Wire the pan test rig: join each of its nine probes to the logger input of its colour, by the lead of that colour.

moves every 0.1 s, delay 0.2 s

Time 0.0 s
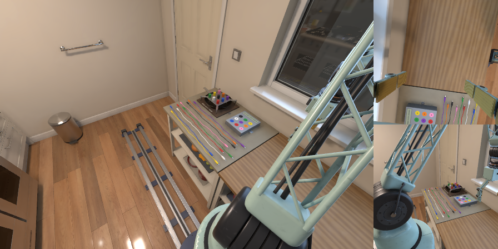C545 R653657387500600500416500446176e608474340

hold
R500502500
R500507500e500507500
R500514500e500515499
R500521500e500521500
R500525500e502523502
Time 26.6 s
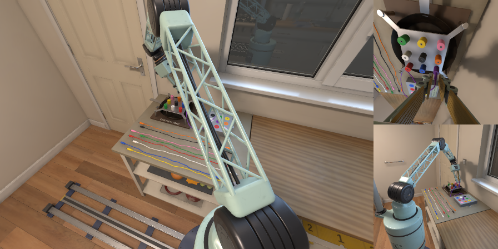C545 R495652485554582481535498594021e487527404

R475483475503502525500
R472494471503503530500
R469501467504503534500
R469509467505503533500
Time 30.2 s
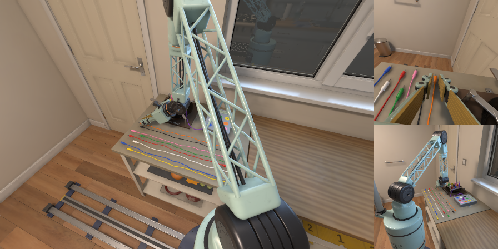C545 R430682442425559528535500594021e499515400

R499503500
hold
R500500500500500500479
hold
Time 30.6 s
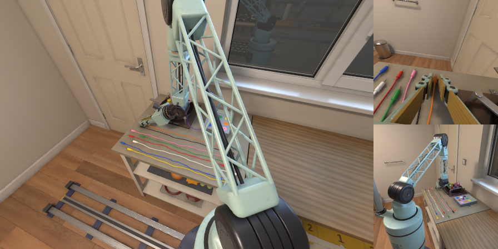C545 R428685442423557528535500594021e498520403

hold
hold
hold
hold
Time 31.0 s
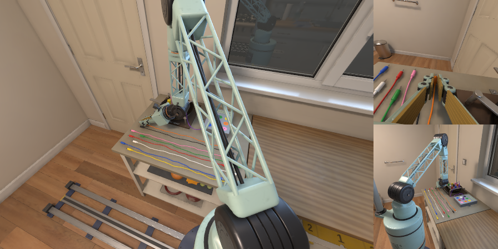C545 R428685442423557528535500594011e498520403

R500486501498500495500
R501472503496500491500
R507464506494499487500
R512465512493499486500
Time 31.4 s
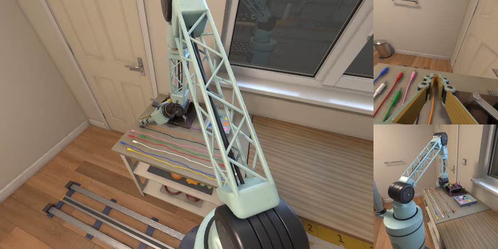C545 R428681442425560528535501594010e498517401

R516468515493498488500
R520474516493498490500
R521480517494499492500
R521482517494499493500
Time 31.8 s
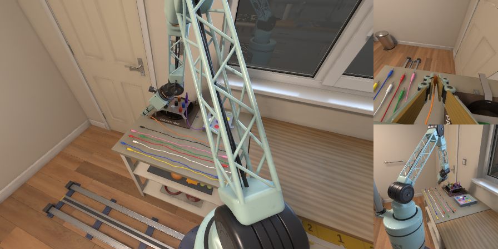C545 R434667447436575519533504594010e501497387

R521483517494499493500
R521483517494499493500
R521483517494499492500
R522484518494499491500
